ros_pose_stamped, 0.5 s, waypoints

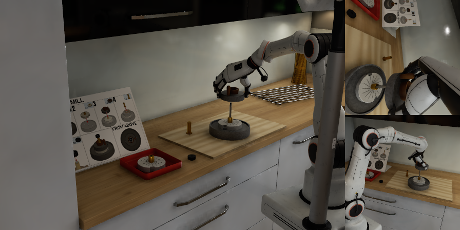R 738 -72 213, 45 -29 -85, 53 85 -1, 107, tips 23 5 177, 30 132 178, 6 133 178, -18 127 173, -39 129 154. Base. Camera -901 1116 783, 84 -44 -32, -46 -89 0
pose: {position: {x: 0.7383, y: -0.0721, z: 0.2135}, orientation: {x: 0.266, y: 0.923, z: -0.081, w: 0.266}}
gripper: {position: 0.1068}
thumb: {thumb_x: 0.0228, thumb_y: 0.0046, thumb_z: 0.1773}
index: {index_x: 0.0302, index_y: 0.1325, index_z: 0.1781}
middle: {middle_x: 0.0059, middle_y: 0.1329, middle_z: 0.1783}
ring: {ring_x: -0.0176, ring_y: 0.1274, ring_z: 0.1728}
little: {little_x: -0.0388, little_y: 0.1292, little_z: 0.1542}
base: {forward: 0.0000, left: 0.0000, turn_left: 0.000}

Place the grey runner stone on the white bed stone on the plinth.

pose: {position: {x: 0.7349, y: -0.0613, z: 0.2135}, orientation: {x: 0.266, y: 0.924, z: -0.076, w: 0.265}}
gripper: {position: 0.0927}
thumb: {thumb_x: 0.0218, thumb_y: 0.0355, thumb_z: 0.1763}
index: {index_x: 0.0292, index_y: 0.1127, index_z: 0.1790}
middle: {middle_x: 0.0055, middle_y: 0.1194, middle_z: 0.1769}
ring: {ring_x: -0.0177, ring_y: 0.1278, ring_z: 0.1728}
little: {little_x: -0.0388, little_y: 0.1291, little_z: 0.1545}
base: {forward: 0.0002, left: -0.0001, turn_left: 0.000}
